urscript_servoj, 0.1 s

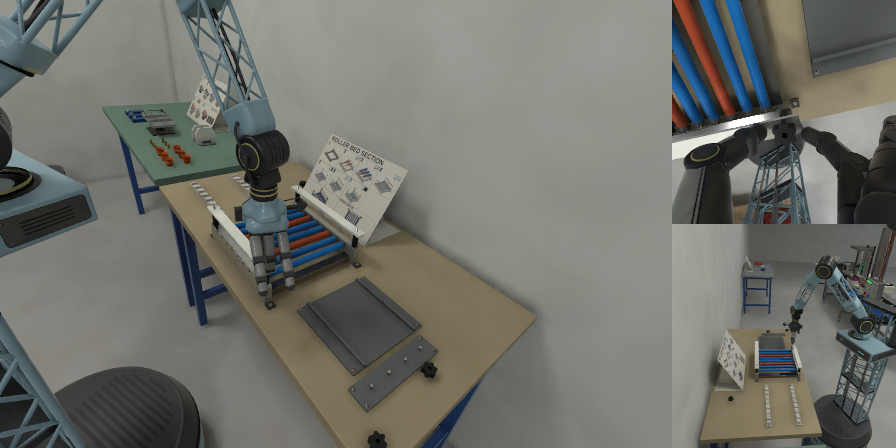R joints 21 38 -35 126 46 29 36, 385 -394 999, 0 0 -100, -62 -79 0, 45, tips 0 -35 176, 30 124 157, 0 33 178, -30 124 157. Torso joints 650. Base. Camera -107 -816 1519, 76 37 -53, 49 -87 10
servoj([0.3693, 0.6573, -0.6069, 2.2069, 0.8015, 0.5088, 0.6285])
rq_move(179)
set_thumb([0.000, -0.035, 0.176])
set_index([0.030, 0.124, 0.157])
set_middle([0.000, 0.033, 0.178])
set_ring([-0.030, 0.124, 0.157])
set_torso([0.650])
set_base([0.000, 0.000, 0.0000])

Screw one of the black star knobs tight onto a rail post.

servoj([0.3955, 0.6474, -0.5757, 2.2064, 0.7676, 0.4953, 0.5305])
rq_move(189)
set_thumb([0.000, -0.031, 0.176])
set_index([0.030, 0.125, 0.157])
set_middle([0.000, 0.030, 0.178])
set_base([0.000, 0.000, 0.0002])
